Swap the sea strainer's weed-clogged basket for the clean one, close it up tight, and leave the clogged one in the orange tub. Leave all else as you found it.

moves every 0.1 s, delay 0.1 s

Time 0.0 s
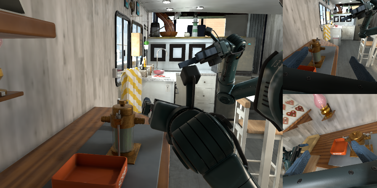C511 R542507435410528466475530592110e609550499 L518532368498507600597526500110e567583295

hold
R500497500 L500497500
R500491500e500491500 L500491500e500491500
R500486500e501486500 L500486500e501485501
R500486500e502486500 L500486500e502484501
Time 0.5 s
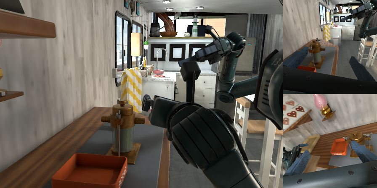C511 R542505435410528466475530592110e609548499 L518529368498507600597526500110e566582295

R500493500e501492500 L500493500e501492500
hold
R500500500
L500499500
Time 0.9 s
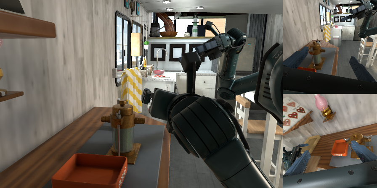C511 R542502435410528466475530592110e610544499 L518526368498507600597526500110e567578295

hold
hold
B504499508
B512496524
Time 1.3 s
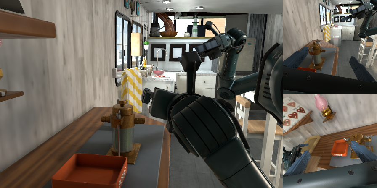C511 R542502435410528466474530592110e609544499 L518526368498507600597526500110e566578295

B521494542
B528492555
B532491562
B530491559
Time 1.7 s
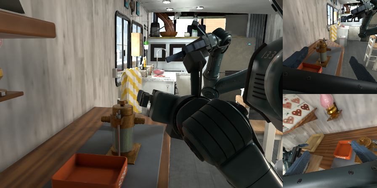C511 R529502431415528455463530588110e591544503 L513526362485507599596526512110e570578296

B525493550
B517495534
B508498515
hold
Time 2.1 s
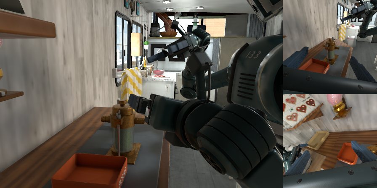C511 R515502426422528444452530582110e565544505 L509526355473507596593526525110e575578297

hold
hold
hold
hold
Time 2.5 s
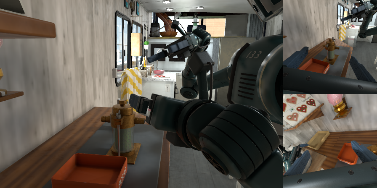C511 R516502426422528444452530582110e565544505 L510526355473507596593526524110e575578297

hold
R497505506502503496496
R494510512505505492489
R492514517507507490500
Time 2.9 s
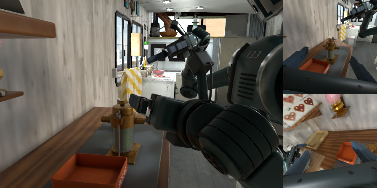C511 R515503428422532447455530584105e565543505 L510526355473507596593526524110e575578297

R491517520507509488492
R490518522508510487500
R490518523508509486493
R491518523508509486500
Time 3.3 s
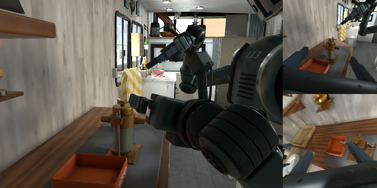C511 R512510436423551461472528592088e564538508 L510526355473507596593526524110e575578297

R491518523509510486493
R492517522509510487500e499484506
R492517521508509487494e502479508
R492517522508509487500e502477507
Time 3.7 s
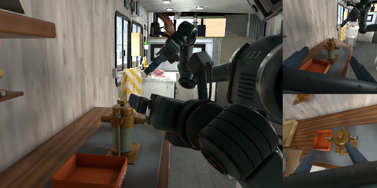C511 R508518446431569478490521597074e564532509 L509526355473507596593526524110e575578297

R491516521508509486493e499477504
R490516520509510486500e497479503
R490516519509510487494e495478499
R490516517508509487500e494479497
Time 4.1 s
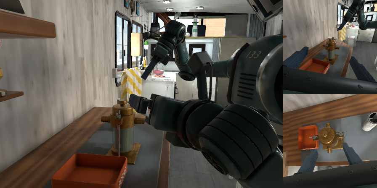C511 R504525455446584496507510599061e564523512 L509526355473507596593526525110e575578297

R488516515507508486496e493479496
R486517513504505485500e492484494
R485517511500502483495e492488494
R484518509498500482500e491489491 Le499500500
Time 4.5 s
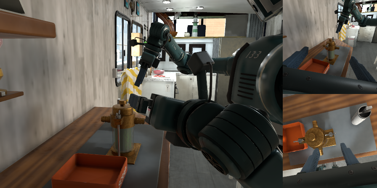C511 R499532461466594506517500599052e561515510 L510526355473507596593526525110e575577297

R484517507497500483497e488489488
R484515505498500485500e488488487
R485513504498500486500e487489486 Le500500500
R488510502498500489500e489492487
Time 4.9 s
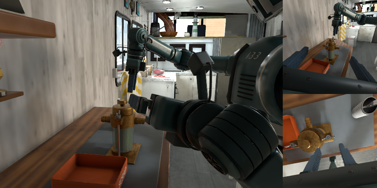C511 R492540465489599502517500599048e556510506 L510526355473507596593526524110e575578297

R490507501499500492500e489493487
R494505501500500495500e493497491
R498501500500500498497
R500500500500500500497
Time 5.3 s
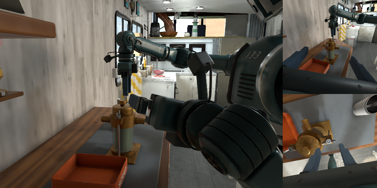C511 R489542465501600500517500599048e551507501 L509526355473507596593526525110e575578297

hold
hold
R500500500
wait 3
R490511504e498498497
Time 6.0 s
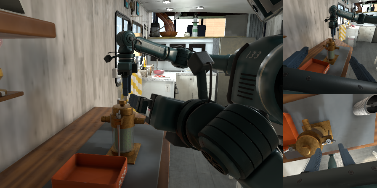C511 R489542465500600500517500599045e552507501 L510526355473507596593526524110e575578297

R481522507500501500500e496498494
R483528506
R495525502
R517515498
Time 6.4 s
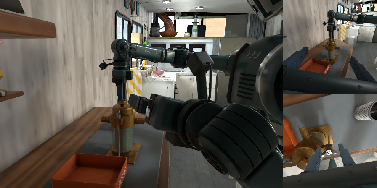C511 R483551467501600500518500598045e550508499 L509526355473507596593526524110e575578297

R534505497
R534500506
R523500517
R506500524
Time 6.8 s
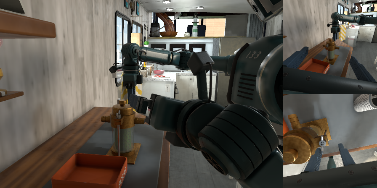C511 R494553468500600500518500598045e556510506 L510526355473507596593526524110e575578297

R493500525
R474500518
R460499506
R468499485
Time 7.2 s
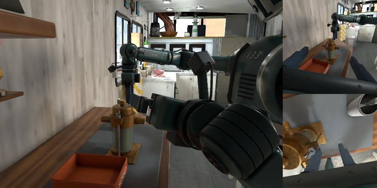C511 R489553476500600500518500598045e558511507 L510526355473507596593526524110e575578297

R490500468
R517500471
R534500485
R534500502
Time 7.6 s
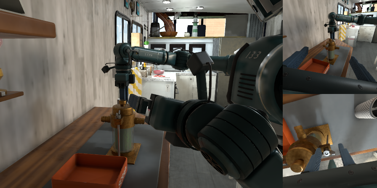C511 R487553467500600500518500598045e552510501 L509526355473507596593526524110e575578297

R523499516
R506499524
R493500525
R474500518
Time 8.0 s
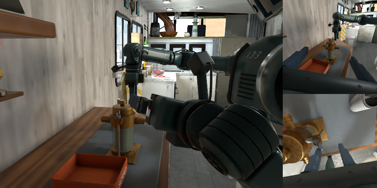C511 R495553473500600500518500598045e559511509 L510526355473507596593526524110e575578297

R460500506
R468500485
R490500468
R517499471
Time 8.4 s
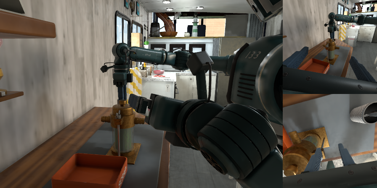C511 R483553473501600500518500598044e552510501 L509526355473507596593526524110e575578297

R535499484
R534500502
R523500517
R506500524
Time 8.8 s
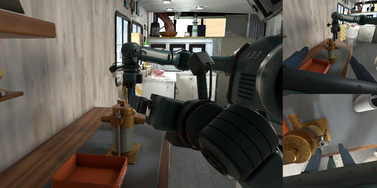C511 R494553468500600500518500598045e556511506 L510526355473507596593526524110e575578297

R492500524
R473500517
R461499506
R469499485
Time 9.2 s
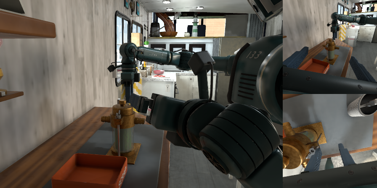C511 R489553476501600500518500598045e557511507 L510526355473507596593526524110e575578297

R490500468
R517500471
R535500485
R534500504
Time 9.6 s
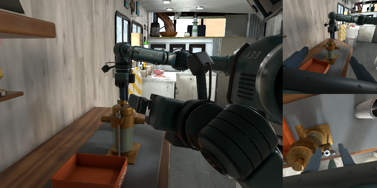C511 R488552467500600501518500598044e552510501 L509526355473507596593526524110e575578297

R523500517
R506499523
R492500524
R473500518
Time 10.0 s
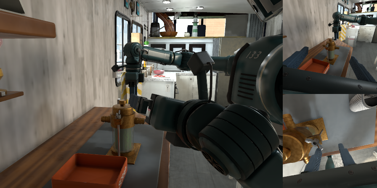C511 R495552473500600500518500598045e559511509 L510526355473507596593526524110e575578297

R460500506
R469499485
R491500468
R517499471
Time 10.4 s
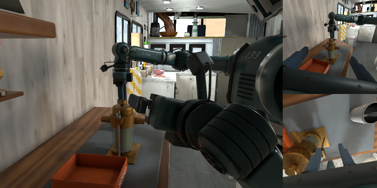C511 R483552472501600500518500598044e552510501 L509526355473507596593526524110e575578297

R532499483500500501490
R519498492
R495497497
R488498498
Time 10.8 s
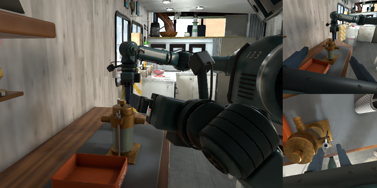C511 R491552466500600500518500598034e554511504 L510526355473507596593526524110e575578297

hold
hold
hold
R499503499500504500496
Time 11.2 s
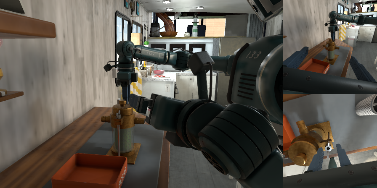C511 R488551465500600500518500598034e552510501 L510526355473507596593526524110e575578297

R499506497500508500493
R500507497500509500500
R500506498500509500500
R500504499500510500500
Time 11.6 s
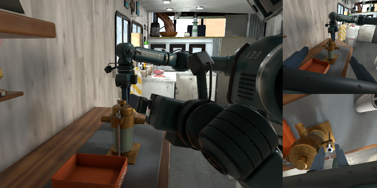C511 R488553464500600500528500596027e552511501 L510526355473507596593526524110e575578297

R500502500500510500500
R500500500500507500500
R500500500
Re500496500
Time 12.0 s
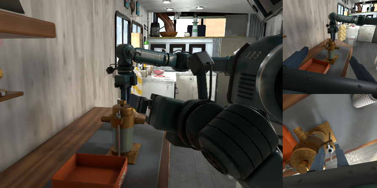C511 R488554464500600500539500592027e552512501 L510526355473507596593526524110e575578297

R500500500500500500472
hold
hold
hold
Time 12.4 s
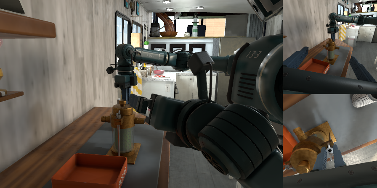C511 R488554464500600500539500592017e552511501 L510526355473507596593526524110e575577297

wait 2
R500492500
R501485500
R507480504
R515483508
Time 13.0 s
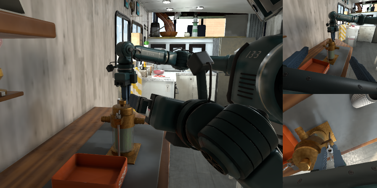C511 R488551464500600500539500592016e552509501 L509526355473507596593526524110e575577297

R528495515500498500500
R538510518500497500500
R539525517500494499500
R535534513499491499500
